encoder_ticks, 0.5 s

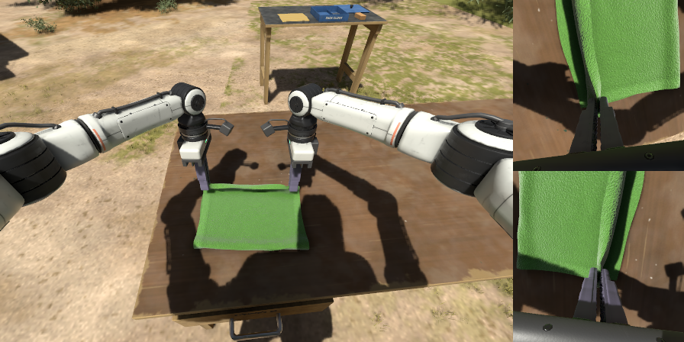R joints 78 14 -91 56 89 -87 -47, 540 -108 857, -15 0 -99, 99 -1 -15, 6. L joints 75 19 -84 58 83 -90 -52, 544 153 857, -16 0 -99, -99 2 16, 6. Torso joints 401. Base. Head 0 49. Camera 148 0 1367, 66 0 -75, 0 -100 0
2941,2204,1012,2687,3057,1056,1514,6,2905,2265,1088,2706,2997,1019,1452,6,401,0,0,2048,2049,2602

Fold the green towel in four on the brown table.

3000,2277,1007,2859,3086,1033,1617,3,2945,2343,1100,2884,3015,982,1552,7,401,0,0,2048,2049,2602
